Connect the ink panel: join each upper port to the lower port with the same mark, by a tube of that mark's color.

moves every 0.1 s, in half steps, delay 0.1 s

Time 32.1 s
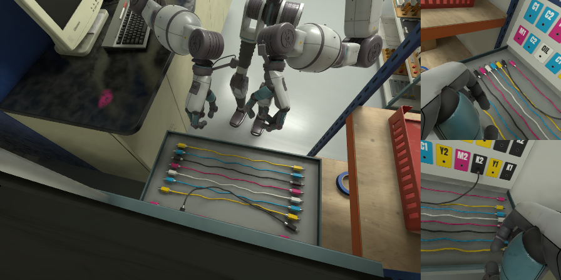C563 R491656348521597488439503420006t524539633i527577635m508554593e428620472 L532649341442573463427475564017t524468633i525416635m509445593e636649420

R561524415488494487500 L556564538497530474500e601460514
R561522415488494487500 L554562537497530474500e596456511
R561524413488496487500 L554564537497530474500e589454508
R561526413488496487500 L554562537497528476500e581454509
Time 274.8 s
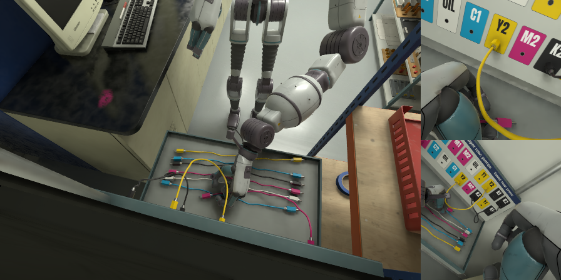C563 R487600376468595501477493403017t524532633i526584635m508554592e399549430 L494681291428567481467492594013t524465633i526418635m508446593e608631405

L470498490519470478500
R500500500 L475506490514476482500
L483516492511484487500
L492520488506492492500
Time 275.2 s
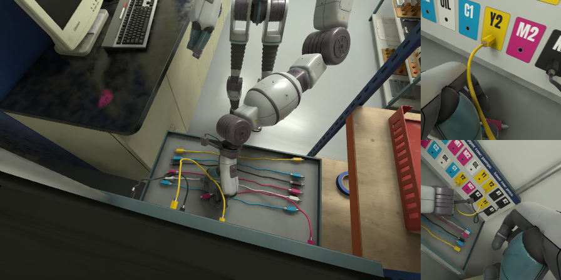C563 R487600376468595501477493403017t524532633i526584635m508554592e399549430 L489681288442578477449487585013t524466633i526418635m508446593e591628402

L499518480
L500512471
L498502463
L499500467i500499500
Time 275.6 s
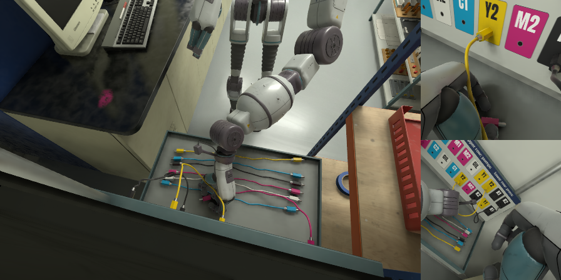C563 R488600376468595501477493403017t524532633i526584635m508554592e399549430 L488685284445581477445486583013t524466633i526419635m508446593e584625400

L499502475
L502502485e493486489
L500500494e498492492
Le499496496
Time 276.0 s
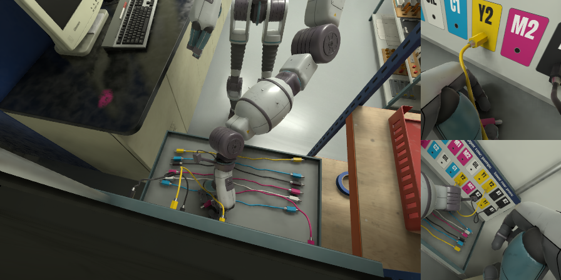C563 R487600376468595501477493403017t524532633i526584635m508554592e399549430 L488685279446581477445487583013t524466633i526419635m508446593e581621398

hold
Lt500499500i500500501
L499494502t500495500i500504500
L500486506500500500500t500498500i500502500
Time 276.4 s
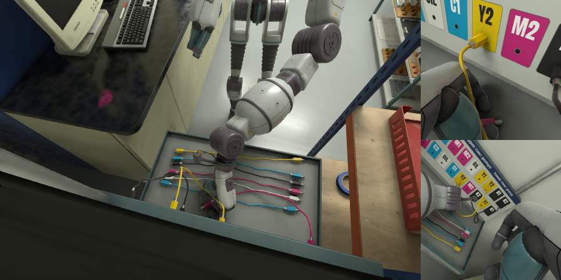C563 R487600376468595501477493403017t524532633i526584635m508554592e399549430 L488685279446581477445487583013t524466633i526418635m508446593e581621397

L507480511495502504500t501495498i501504498m500500498
L514480515488504510500t501487494i502512494m500500496
L524490520481506515500t500501501i500502501m500499500
L529496521477508521500t500503502i500499502m500500502
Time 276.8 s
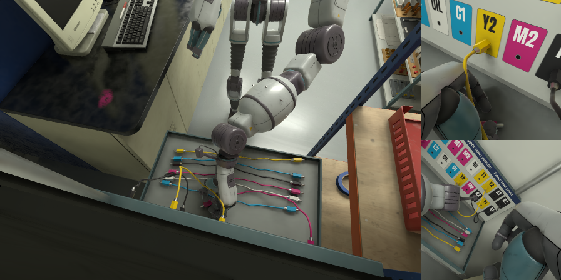C563 R487600376469595501477493403017t524532633i526584635m508554592e399549430 L489681281443578474446489584002t525458631i527425633m509446591e586624399

L533502522475508521500t499505503i499495503
L531504523473508522500e564544545
L526502518476508519500
L518504514483506515500
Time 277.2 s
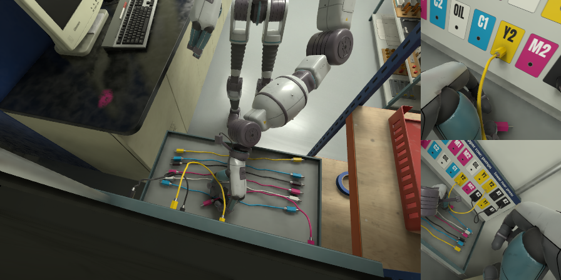C563 R488600376468595501477493403017t524532633i526584635m508554592e399549430 L495680285432564465452497588006t524460633i527423635m509446593e600634408

L508500508491504511500
L503502503
hold
hold
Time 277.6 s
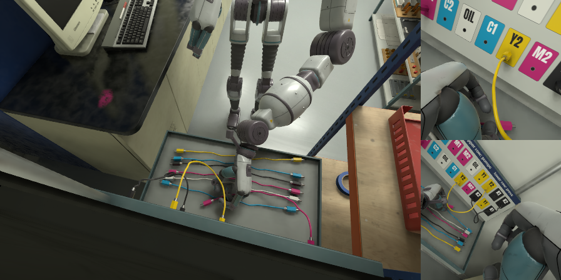C563 R487600376468595501477493403017t524532633i526584635m508554592e399549430 L497680287426556462455501589006t524461633i526423635m509446593e604637412

hold
hold
L495500497505494496500t500501500i500499500
L488498493510490491500t500504500i499496500
L478496489517484487500t500505500i499495500
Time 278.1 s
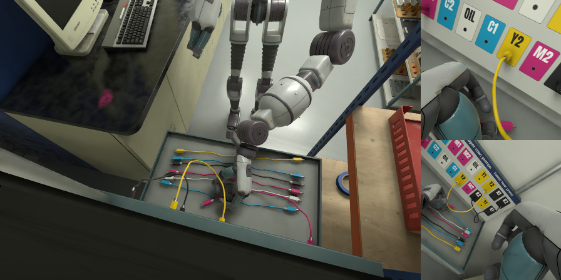C563 R488600376468595501477493403017t524532633i526584635m508554592e399549430 L497680286427557462453500588006t524461633i526423635m509446593e603637412

L473498487524478483500
L469496486528474480500
L471498485526476480500
L476504488522480482500
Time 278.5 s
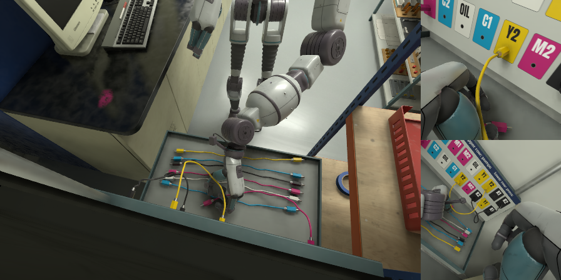C563 R488600376468595501477493403017t524532633i526584635m508554592e399549430 L493680284439570462441492580013t524465633i526418635m509446593e591632407

L482512488519484486500e435462474
L490516488510490491500e460468476
L502518483e482474480
L510514475e494472477
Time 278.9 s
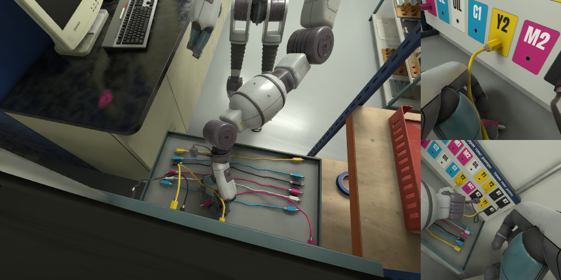C563 R487600376468595501477493403017t524532633i526584635m508554592e399549430 L489683281450579465432488572014t524466633i526418635m509446593e578625401

L509504466e493470475
L510500468e494472477
L507502479502500499500e495480483
L503496487
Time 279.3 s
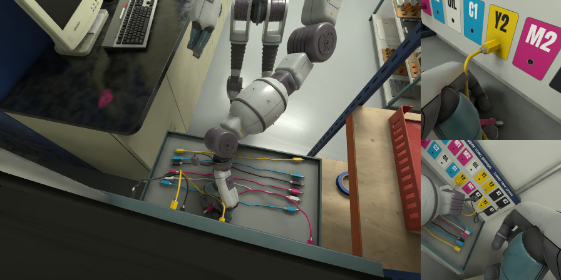C563 R488600376468595501477493403017t524532633i526584635m508554592e399549430 L491685276451580465431489572014t524466633i526418635m509446593e576620397

L501500496t501500500
hold
hold
L501490502t500498500i500501500
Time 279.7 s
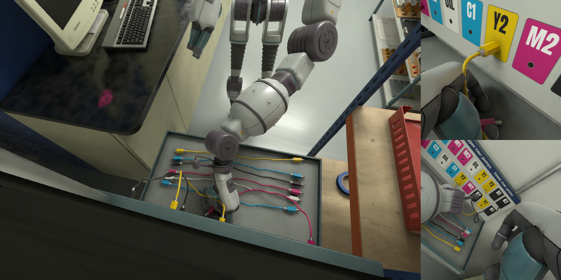C563 R487600376468595501477493403017t524532633i526584635m508554592e399549430 L491685274451580465431489572014t524466633i526418635m509446593e576618396

L500482506501502502500t500495500i501505500
L504480513493506506500
L514484521486510508500t500495498i501505498m500500498
L523494529480514512500t500502500i500501500m500499500
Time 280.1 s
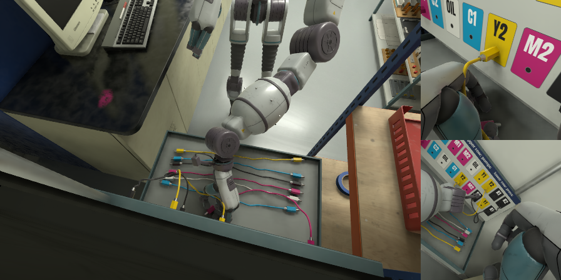C563 R487600376468595501477493403017t524532633i526584635m508554592e399549430 L491681275449578464432489573008t524462633i526422635m509446593e580620396

L525498530476516517500t500500501m500500501
L527504532474518520500t501496498i501506498m500500499e587544536
L525504530474518520500t499500500i500500501m500500501e579538536
L521502523477514515500t499500500
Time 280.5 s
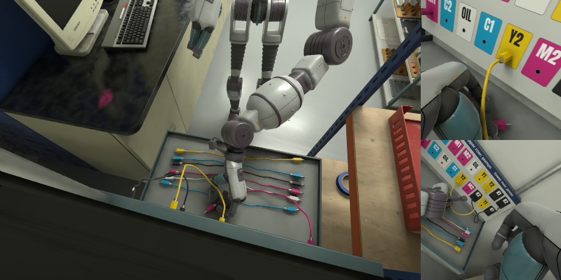C563 R488600376468595501478493403017t524532633i526584635m508554592e399549430 L496680281438567459441496581005t525461633i527424634m509446593e596630403

L514506519484512511500m500500501
L507504511t500500501
hold
L498500501499500502500
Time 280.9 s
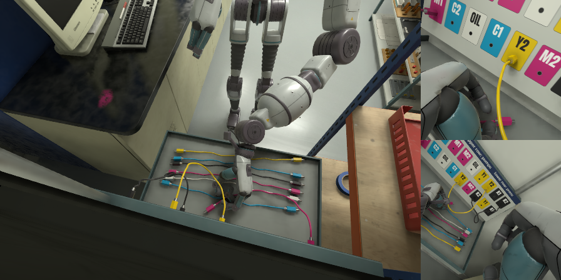C563 R488600376468595501477493403017t524532633i526584635m508554592e399549430 L499680285430557457448501585006t524461633i527423636m509446593e605634408

L500502500
hold
hold
L498504492506500492500
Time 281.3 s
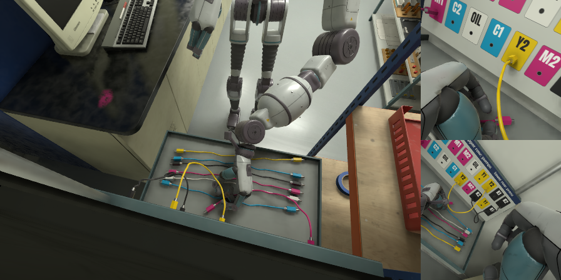C563 R487600376468595501477493403017t524532633i526584635m508554592e399549430 L499680285430556456448501585006t524461633i527423636m509446593e605635409

L496508485512498482500
L492512479514498477500
L493522481514498477500
L496524487510498485500
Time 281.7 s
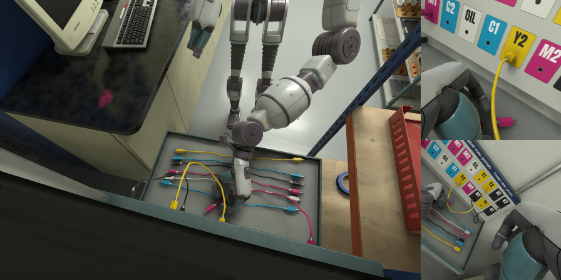C563 R488600376468595501477493403017t524532633i526584635m508554592e399549430 L498682282436565460448501585006t524461633i527423636m509446593e602631404

L499520496
L502514501
hold
L501512498t498502501
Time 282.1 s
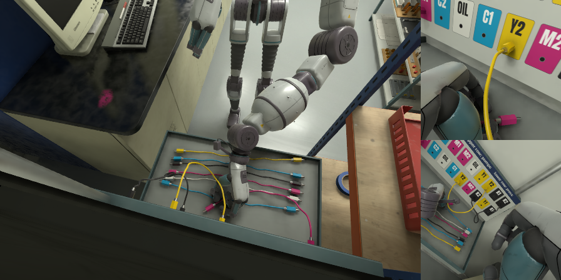C563 R488600376468595501477493403017t524532633i526584635m508554592e399549430 L498685281440571462447500585005t526459632i527423636m509446593e598628402

Lt497502501
Lt497500501i500502500
Lt498497501i501505500
Li500505500
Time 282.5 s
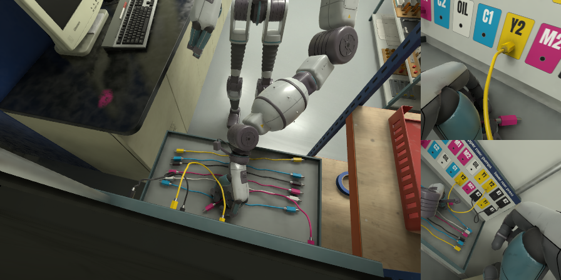C563 R488600376468595501477493403017t524532633i526584635m508554592e399549430 L498685281440571463447500585004t526459632i527424636m509446593e598628402

Lt498502501i500505500
Li500505500
Li501505500
Li501505499
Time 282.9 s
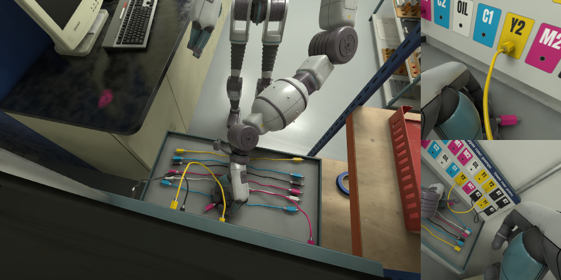C563 R488600376468595501477493403017t524532633i526584635m508554592e399549430 L498685281440571463447500585000t527459632i527431636m509446592e598628402

Li501505499
Li501505499
Lt498498500i500501499
Lt499489497i501508495m500500498
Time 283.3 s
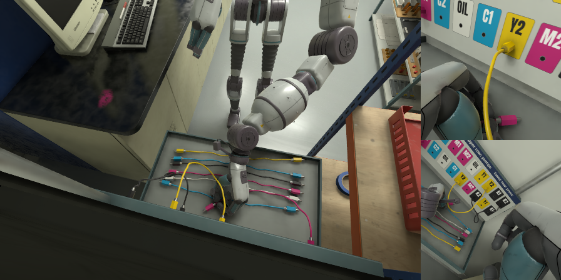C563 R488600376468595501477493403017t524532633i526584635m508554592e399549430 L498685281440571463447500585000t527459632i529437635m509446592e598628402

Lt500479491i503516489m500500496
Lt501474486i505522484
Lt501474486i505522483m500500496
Lt501474486i505522483m500500496
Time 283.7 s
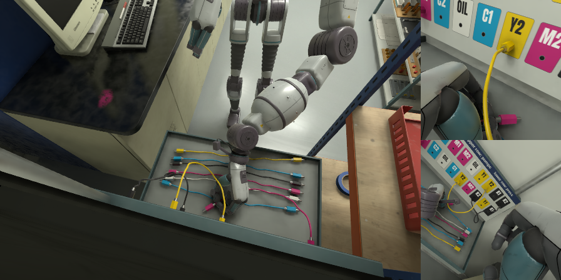C563 R487600376468595501477493403017t524532633i526584635m508554592e399549430 L497685281440571463447500585000t527456632i528438634m509446589e598628402

L503508497i505523482m500500496
L503500497t502474485m500500496e507496496
L503488497t502473484m500500496
L503474497i506524481m500500496
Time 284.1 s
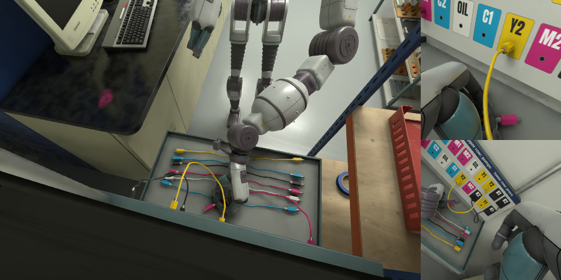C563 R487600376468595501477493403017t524532633i526584635m508554592e399549430 L498685281441571462447500585000t527455633i528437635m509445584e598628402

L500464500m500500496
L501474502m500499497
Lt502473483
hold
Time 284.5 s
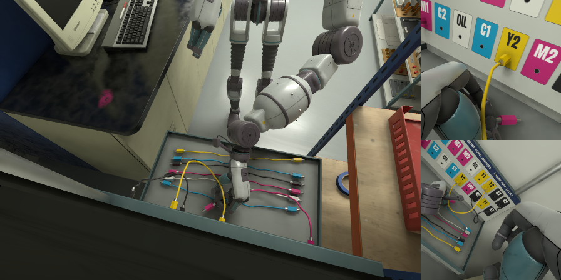C563 R488600376468595500477493403017t524532633i526584635m508554592e399549430 L498679281440571462447501585000t527454633i528437636m509445579e600627401

Li506525480
hold
hold
hold
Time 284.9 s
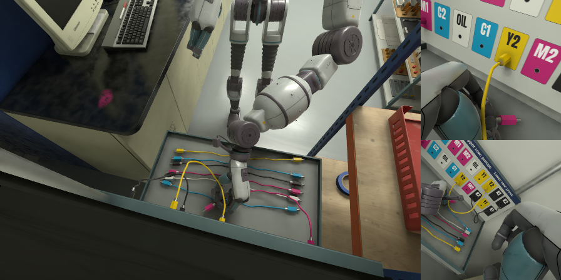C563 R487600376468595501477493403017t524532633i526584635m508554592e399549430 L498679281440571462447501585000t527454634i528437636m509444579e600627401

L508500514501498502500
L519500532503496503500e533514516
L537500558504494507500e559528532
L546494577505490511500e573536546
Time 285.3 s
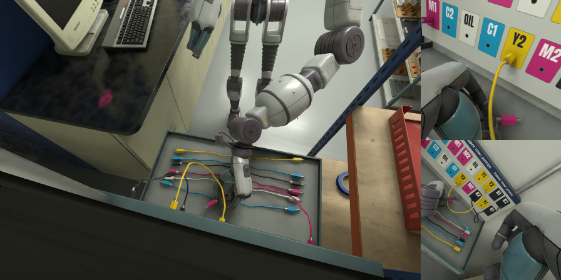C563 R487600376468595501477493403017t524532633i526584635m508554592e399549430 L501679285440570462445499584000t527454634i528437636m509444579e604629402

L557498594508488512500e579542559
L559494600508486512500e580538563
L560492598510486512500e576534566
L559488592510486512500e569528564
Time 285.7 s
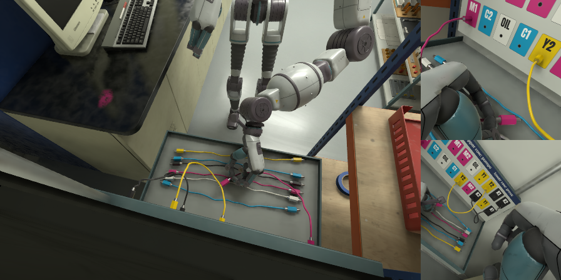C563 R488600376468595501477493403017t524532633i526584635m508554592e399549430 L512677304438567459438490578000t527454634i528437636m509444579e619636414

L556472574510486514500e562518551
L550448553508486514500e551508536
L542424526510486514500e535498513
L539406506510484514500e521490494
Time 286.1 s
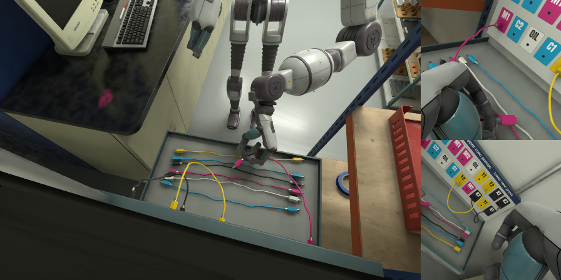C563 R488600376468595501477493403017t524532633i526584635m508554592e399549430 L523669318436563457432479570000t527454634i528437636m509444579e632641425

L535392492510484514500e514484484
L537390490510484514500e509482479
L537388490511484516500e504482476
L534392488511482516500e498482471
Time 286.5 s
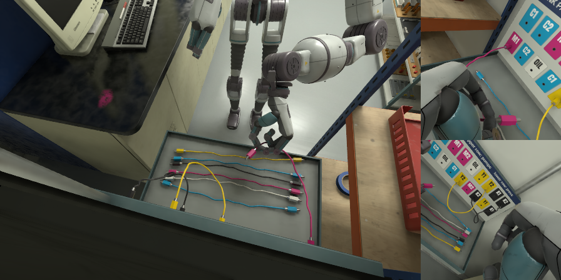C563 R487600376468595501477493403017t524532633i526584635m508554592e399549430 L531647317435560453427467560000t527454634i528437636m509444579e636638423

L529406477511482516500e487484468
L522422461511482516500e474484466
L511456435514480519500e455488465
L500486411514476521500e439488461
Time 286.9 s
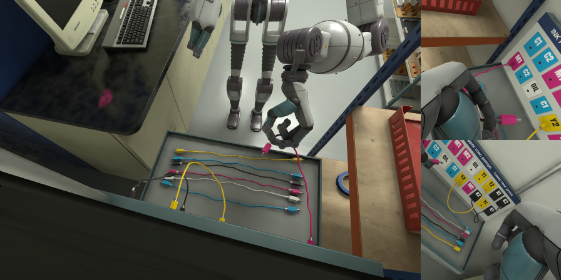C563 R488600376468595501477493403017t524532633i526584635m508554592e399549430 L537629312434555449425454548000t527454634i528437636m509444579e634635417

L494510396514474521500e431488459
L490514389512474520500e426482456
L489516393512478520500e428478458
L490516403511480518500e435476460
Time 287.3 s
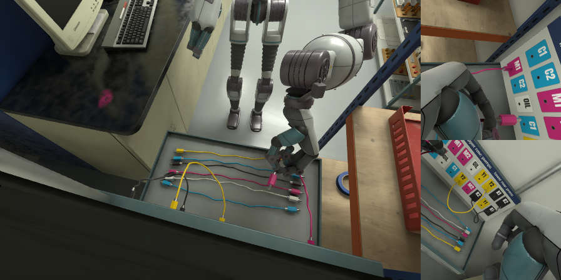C563 R487600376468595501477493403017t524532633i526584635m508554592e399549430 L536631290435551443426439529000t527454634i528437636m509444579e621632408

L491514422508484512500e447476465
L489512439504488507500
L490508457501494504500
L493508475501496502500
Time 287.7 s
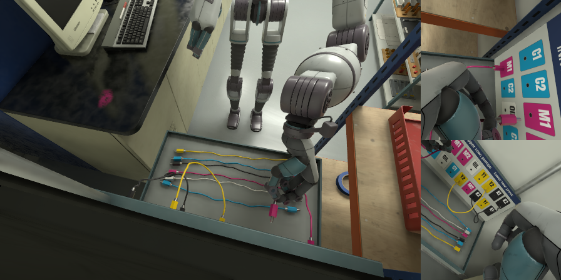C563 R487600376468595501477493403017t524532633i526584635m508554592e399549430 L534633274437549440430431518000t527454634i528437636m509444579e609627401

L499504488
hold
hold
hold
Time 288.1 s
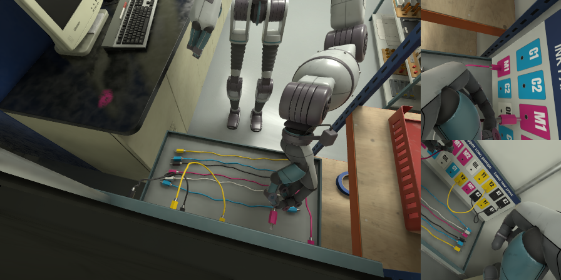C563 R487600376468595501477493403017t524532633i526584635m508554592e399549430 L533634272437548439430431518000t527454634i528437636m509444579e607626399

L496500495502496499500
L495502489504492499500
L492502486504492499500
L492504486504492499500
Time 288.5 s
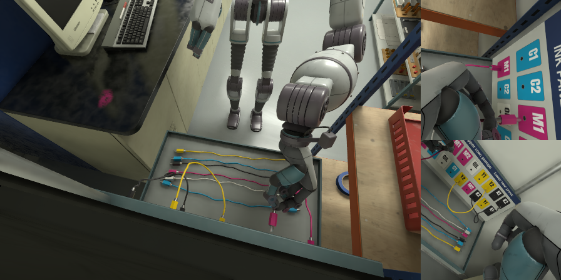C563 R488600376468595501477493403017t524532633i526584635m508554592e399549430 L533634270440550438429431514000t527454634i528437636m509444579e605625398

L494502487
L497502490
L498504494
L499504496
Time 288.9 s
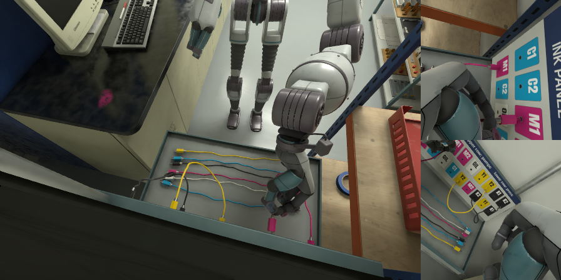C563 R487600376468595501477493403017t524532633i526584635m508554592e399549430 L532635268441551437428431511000t527454634i528437636m509444579e602623397

L498504494
L496506495
L496504495
L499502496
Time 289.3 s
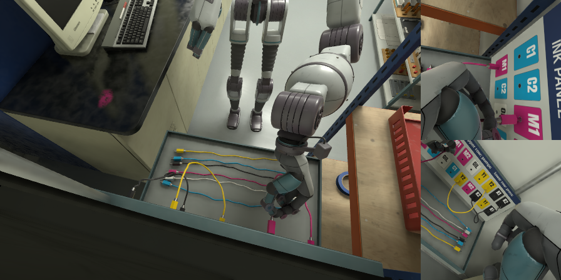C563 R487600376468595501477493403017t524532633i526584635m508554592e399549430 L531636267441551437428431511000t527454634i528437636m509444579e601622396

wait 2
L500500500
hold
L499500498
L498500494
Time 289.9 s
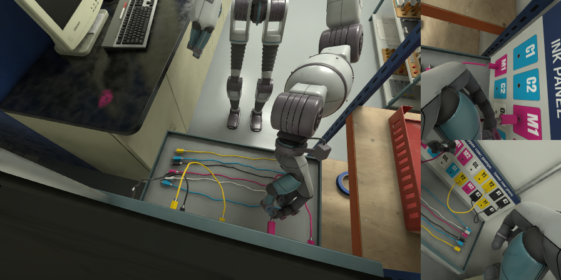C563 R487600376468595501477493403017t524532633i526584635m508554592e399549430 L531636266441550437428431511000t527454634i528437636m509444579e600622396

L497500488
L496500487
L496500487
L496504487
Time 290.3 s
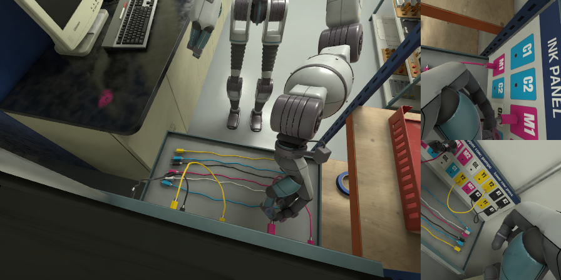C563 R488600376468595501477493403017t524532633i526584635m508554592e399549430 L531635264441550437428431511000t527454634i528437636m509444579e599621395

L495504483
L495504481
L492504479
L492506477
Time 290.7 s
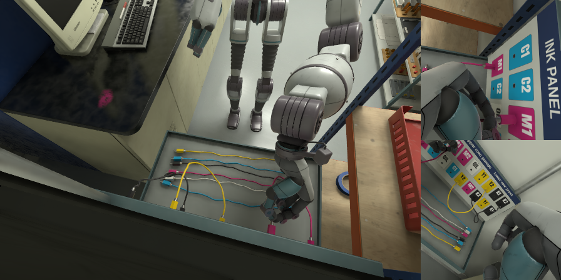C563 R488600376468595500477493403017t524532633i526584635m508554592e399549430 L531635264442550436428431511000t527454633i528437635m509444579e599620395

L493506475i506525480
L493504473
hold
hold
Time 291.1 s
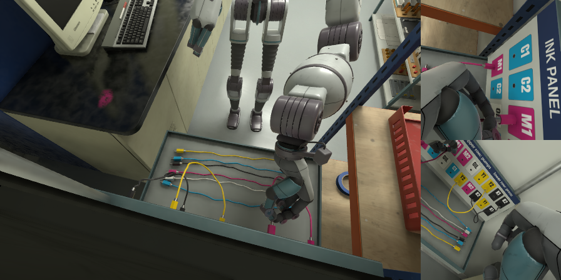C563 R488599377468595500477493403017t524532633i526584635m508554592e399549430 L531635264442550436428431511000t527454633i528437635m509444579e598620394

L492506471
hold
Li506525481
L493506473
L494506477
L495506483
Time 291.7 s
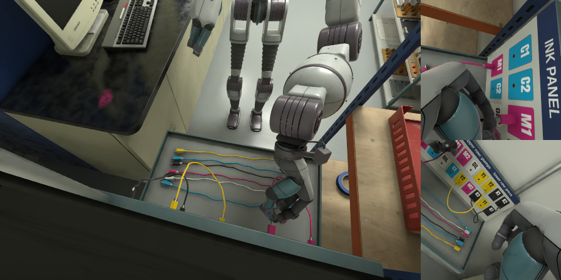C563 R488599377468595500477493403017t524532633i526584635m508554592e399549430 L531635264442550436428431511000t527454633i528437635m509444579e598620395

L495506489
L496506493
L498506499
L499506502
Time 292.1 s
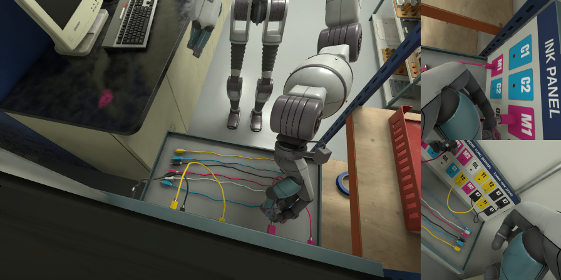C563 R488600376468595500477493403017t524532633i526584635m508554592e399549430 L531635264442550436428431512000t527454633i528437635m509444579e599621395

L500506506
L500506506
Li506525480
L499504504502500499500
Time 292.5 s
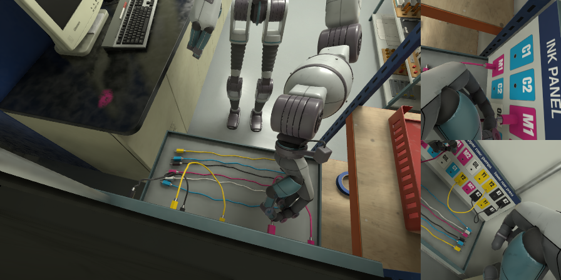C563 R487600376468595501477493403017t524532633i526584635m508554592e399549430 L531635264441550436428431512000t527454633i528437636m509444579e599622395

hold
hold
Li506524480
L499504502t501481488i504516486m500500503
L498506501t498498497i500497495m500502508
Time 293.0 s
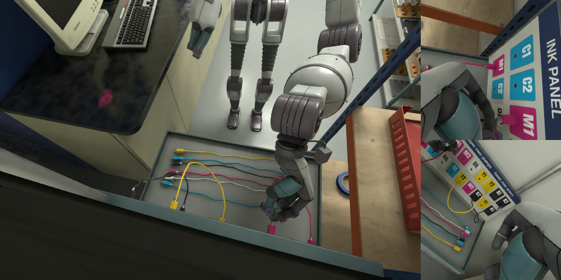C563 R487600376468595501477493403017t524532633i526584635m508554592e399549430 L531635265442551437428431511000t527454633i528437636m509444579e599621395

Lt498511500i498481499m500500510
L499504502t498515501i498479500m500500509
Lt497515501m500500506
Lt499507500i499494501m500500504
